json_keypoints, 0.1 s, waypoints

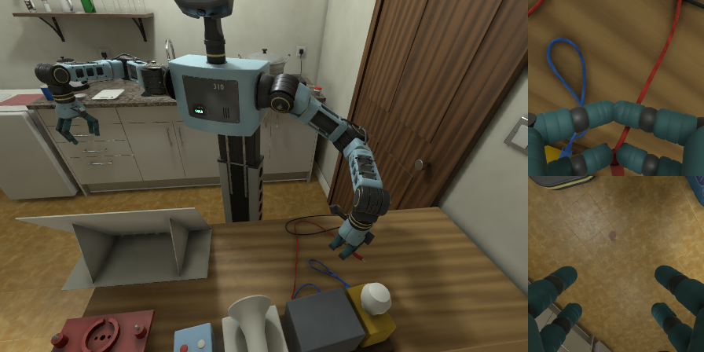R 236 -500 261, 0 -1 -100, 98 -22 0, 64, tips 19 -40 131, 19 40 131, -19 40 131, -19 -39 131. L 327 509 86, -5 -6 -100, -82 58 1, 0, tips 19 4 110, 19 -7 111, -19 -10 108, -19 8 108. Base. Camera 815 388 697, -76 -22 -61, -29 96 2
{"right": {"points": [235.5, -498.7, 381.0, 194.9, -490.5, 260.8, 276.6, -508.9, 261.2], "thumb": [18.6, -39.9, 131.3], "index": [18.6, 40.0, 131.1], "middle": [-18.6, 40.2, 131.0], "ring": [-18.6, -39.4, 131.5]}, "left": {"points": [333.5, 516.5, 206.0, 318.8, 514.8, 86.5, 335.1, 503.3, 86.3], "thumb": [18.6, 3.8, 110.4], "index": [18.6, -7.1, 110.6], "middle": [-18.6, -9.8, 107.9], "ring": [-18.6, 8.3, 108.3]}, "base": [0.0, 0.0, 0.000]}

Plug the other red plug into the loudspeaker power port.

{"right": {"points": [235.5, -500.1, 380.9, 195.3, -491.2, 260.8, 276.5, -508.6, 261.0], "thumb": [18.6, -39.9, 131.2], "index": [18.6, 40.0, 131.5], "middle": [-18.6, 40.8, 130.6], "ring": [-18.6, -39.7, 131.5]}, "left": {"points": [360.3, 475.4, 205.9, 346.6, 474.4, 86.2, 361.5, 461.1, 86.3], "thumb": [18.6, -1.2, 106.5], "index": [18.6, 0.3, 105.5], "middle": [-18.6, -7.6, 106.4], "ring": [-18.6, 4.9, 106.4]}, "base": [-0.1, 0.3, 0.000]}
